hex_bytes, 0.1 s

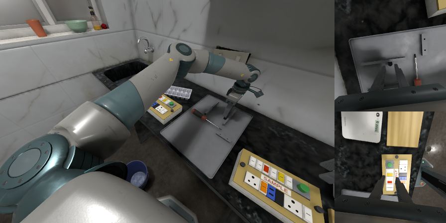R 465 352 104, -5 100 5, -72 0 -69, 37. L 366 499 480, 0 100 0, -71 0 -70, 31. Base. Camera 1388, 0 71 71, 100 0 0

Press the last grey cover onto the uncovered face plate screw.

800800800800800800B5E80580483F800800800C1F800800800
